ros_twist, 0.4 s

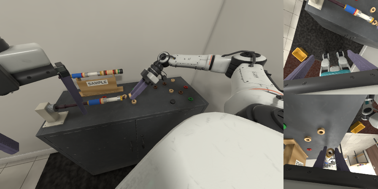R 466 -311 90, 24 69 -68, -85 49 20, 30. L 372 4 249, 0 0 -100, 0 -100 0, 128. Head -44 40. Camera 130 -59 455, 54 -53 -65, -70 -72 0

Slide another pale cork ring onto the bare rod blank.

right_twist: {linear: {x: 0.021, y: 0.034, z: -0.018}, angular: {x: 0.46, y: -0.13, z: -0.15}}
right_gripper: {position: 0.000}
left_twist: {linear: {x: 0.000, y: 0.000, z: 0.000}, angular: {x: 0.00, y: 0.00, z: 0.00}}
left_gripper: {position: 0.128}
head: {pan: 0.00, tilt: 0.00}
